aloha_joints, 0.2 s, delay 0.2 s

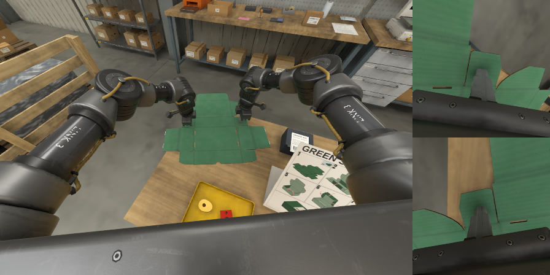R joints 88 15 -126 57 -55 13 50, 655 -254 15, 7 -2 -100, -100 5 -7, 0. L joints 86 -6 -125 52 -52 2 63, 668 45 17, 28 1 -96, 96 -5 28, 0. Torso joints 794. Base. Head -5 55. Camera 121 -7 639, 57 -5 -82, -9 -100 0
[1.499, -0.108, -2.182, 0.910, -0.915, 0.035, 1.095, 0.00, 1.532, 0.266, -2.194, 0.989, -0.966, 0.233, 0.880, 0.00, 0.794, 0.000, 0.000, 0.000, -0.089, 0.961]

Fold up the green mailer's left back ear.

[1.500, -0.084, -2.112, 1.076, -1.009, -0.092, 1.307, 0.00, 1.522, 0.276, -2.182, 0.977, -0.967, 0.241, 0.727, 0.00, 0.793, 0.000, 0.000, 0.000, -0.088, 0.960]
